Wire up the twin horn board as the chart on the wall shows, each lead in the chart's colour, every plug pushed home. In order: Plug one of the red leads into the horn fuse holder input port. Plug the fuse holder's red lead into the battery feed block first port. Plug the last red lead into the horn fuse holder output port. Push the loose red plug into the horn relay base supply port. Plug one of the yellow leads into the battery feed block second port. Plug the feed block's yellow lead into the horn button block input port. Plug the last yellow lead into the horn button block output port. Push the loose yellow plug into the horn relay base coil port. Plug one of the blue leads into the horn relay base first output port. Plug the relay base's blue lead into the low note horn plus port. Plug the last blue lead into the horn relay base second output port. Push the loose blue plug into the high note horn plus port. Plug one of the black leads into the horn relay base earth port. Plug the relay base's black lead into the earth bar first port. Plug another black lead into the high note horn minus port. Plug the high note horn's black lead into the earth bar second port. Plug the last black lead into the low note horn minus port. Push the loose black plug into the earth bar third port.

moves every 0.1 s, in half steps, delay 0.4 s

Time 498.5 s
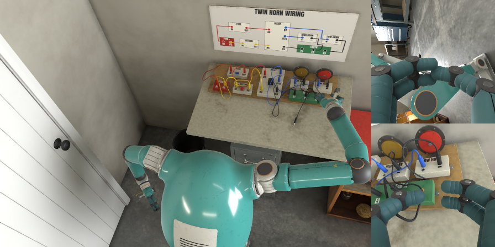C555 R608849501510559580593523472019t500481629i512518631m488518631e603801380 L378973422541537417480593531000t500506629i512497630m488497630e363877465

R444520484453512512500
R449520486453514508500
R455520489454516506500
R461520494454516506500
R467520496456516505500
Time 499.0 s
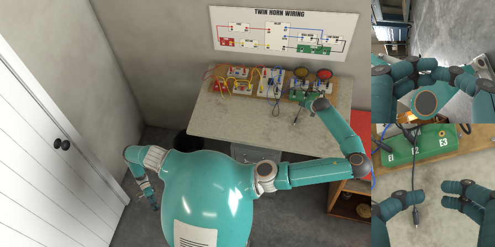C555 R589855493503587549587522456019t500481629i512518631m488518631e604801393 L378973422541537417480593531000t500506629i512497630m488497630e363878465

R473520497463514504500
R479522497473510501500
R490516498486506502500
hold
R500500500500500500500
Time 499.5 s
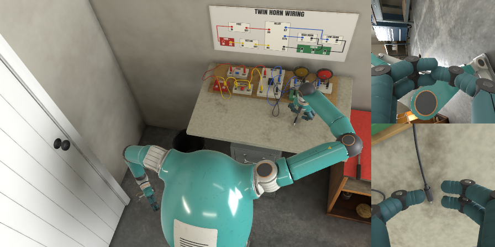C555 R578861490501600509579505438019t500481629i512518631m488518631e602802415 L378973422541537417480593531000t500506629i512497630m488497630e363878465

hold
hold
hold
hold
hold
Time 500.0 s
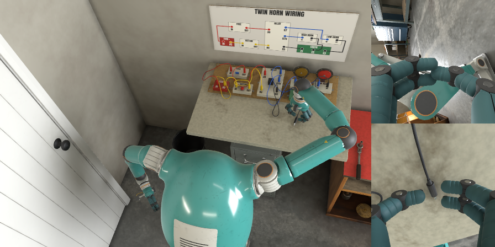C555 R576864489500600500576500435019t500481629i512518631m488518631e601803419 L378973422541537417480593531000t500506629i512497630m488497630e363877465

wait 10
R498506499507492494500
R497512501516484489500
R497514501518482488500
R497514501518482488500e505494478
R497514501518480488500
R496516500518482488500
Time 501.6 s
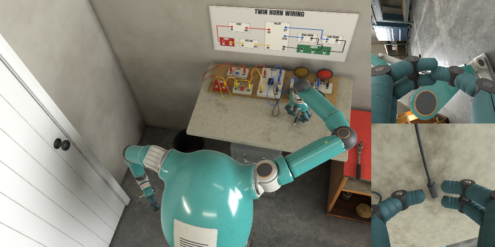C555 R576865490504600505580500440019t500481629i512518631m488518631e601803417 L378973422541537417480593531000t500506629i512497630m488497630e363878465

R498520499510490491500
R500522500503496497500
R499518502
R500514500
hold
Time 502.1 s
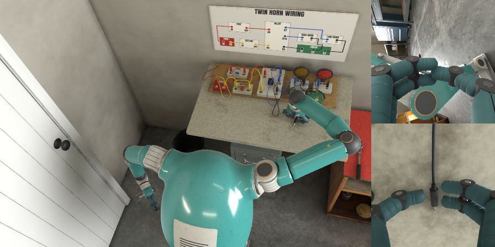C555 R575869490512597521588499452019t500481629i512518631m488518631e603803412 L378973422541537417480593531000t500506629i512497630m488497630e364878465

hold
hold
Rt500505500i500496500m500497502
Ri500495500
Rt500505500i500495500m500497501
Rt500503500i500495500m500497501
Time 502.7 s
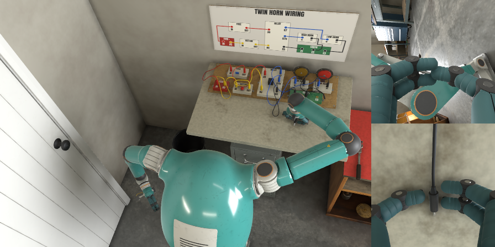C555 R575871490512597522588499453019t500481629i512518631m488517629e603804412 L378973422541537417480593531000t500506629i512497630m488497630e364878465

Rt500503500i500495500m500497501
Rt500498500i500495500m500497502
Rt500499499i500499499m500501501
Rt500502498i500499498m500501501
Rt500504498
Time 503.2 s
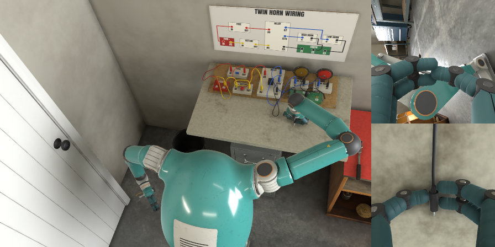C555 R575871490512597522588499453008t500487630i512511631m488513629e603804412 L378973422541537417480593531000t500506629i512497630m488497630e364878465

Ri500498499m500500501
Rm500499501
hold
Rt500502500
R498490499
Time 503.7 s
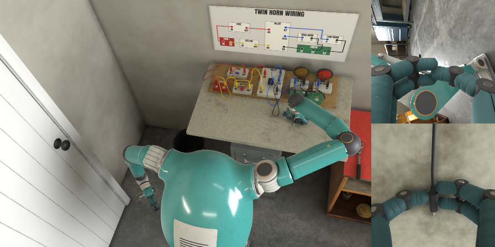C555 R575871490512597522588499453008t500487628i512511630m488513629e603804412 L378973422541537417480593531000t500506629i512497630m488497630e363878465

R500476500497500501500
R502478501488500508500
R500492500478500515500i500497499m500498499
R499500502473500517500
R499504502473500517500
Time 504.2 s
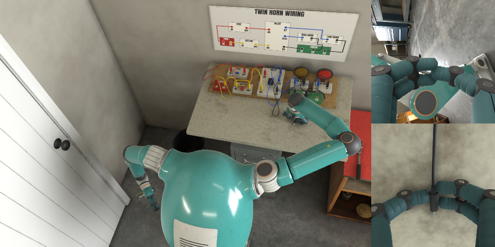C555 R575869490512597521588499453007t500487629i512511631m488513630e603803412 L378973422541537417480593531000t500506629i512497630m488497630e363878465

R500512500483500510500
R501522498494500504500
R501524498
R500520500
hold
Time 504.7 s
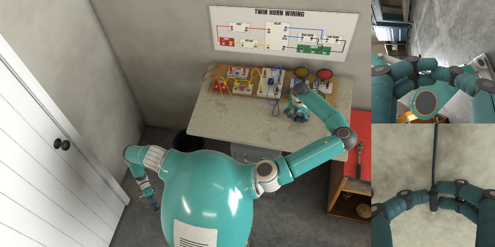C555 R575869490499600501588501453007t500487629i512510631m488513630e601805419 L378973422541537417480593531000t500506629i512497630m488497630e363878465

hold
R500500500
R500492500
R500480500
R500470500
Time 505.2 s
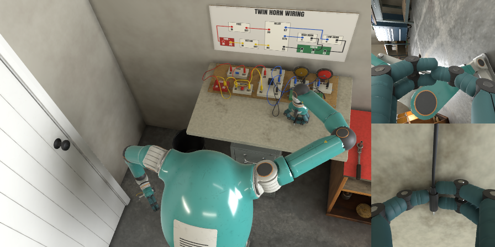C555 R575872490499600501588501453007t500488629i512510630m488513629e601806419 L378973422541537417480593531000t500506629i512497630m488497630e364878465

R500478500
hold
hold
hold
R504470500506500501500m500497499
